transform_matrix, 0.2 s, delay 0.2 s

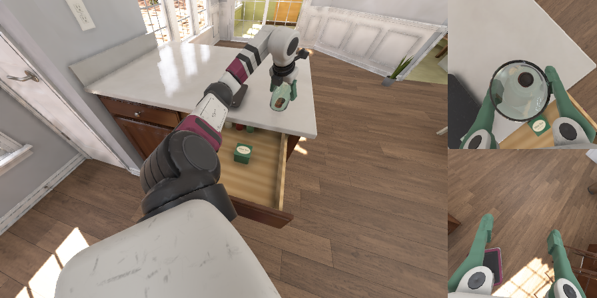R 301 -298 1187, 63 -26 -73, -34 -94 5, 100. L 559 465 1014, 45 14 -88, 29 -96 0, 80. Camera 87 69 1333, 29 57 -77, 89 -46 0
right matrix: 0.701 -0.336 0.629 0.301 -0.217 -0.941 -0.261 -0.298 0.680 0.046 -0.732 1.187; gripper: 0.100
left matrix: 0.845 0.294 0.447 0.559 0.260 -0.956 0.137 0.465 0.467 0.000 -0.884 1.014; gripper: 0.080

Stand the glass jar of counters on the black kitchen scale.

right matrix: 0.700 -0.336 0.630 0.299 -0.217 -0.941 -0.261 -0.298 0.680 0.046 -0.731 1.187
left matrix: 0.759 0.511 0.403 0.528 0.451 -0.859 0.241 0.537 0.469 -0.002 -0.883 1.041; gripper: 0.071
